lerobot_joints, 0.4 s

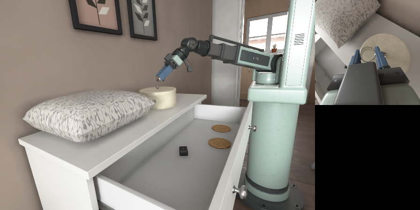R joints -56 102 81 67 -6 -54 8, 507 653 313, 48 58 -66, 76 -65 -1, 44. Camera 67 1358 377, 54 -81 -25, -84 -54 -7
{"j1.pos": -56.3, "j2.pos": 101.8, "j3.pos": 81.2, "j4.pos": 66.7, "j5.pos": -5.7, "j6.pos": -53.6, "j7.pos": 8.1, "grip.pos": 47}

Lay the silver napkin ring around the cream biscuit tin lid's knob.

{"j1.pos": -51.5, "j2.pos": 102.1, "j3.pos": 78.6, "j4.pos": 64.3, "j5.pos": -0.6, "j6.pos": -53.0, "j7.pos": 0.7, "grip.pos": 42}
